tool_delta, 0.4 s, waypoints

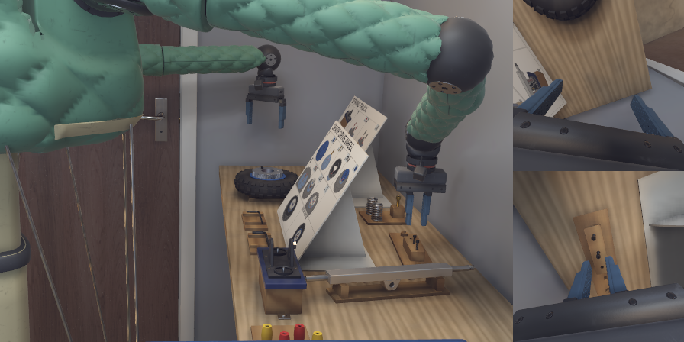R 389 499 1545, 0 100 0, -100 0 4, 24. L 42 409 2248, 0 100 0, -85 0 52, 110. Base. Camera 591, 1 25 97, 100 -3 0

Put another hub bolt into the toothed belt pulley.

R499500520500500500500 L500500500500500500500 B500499501
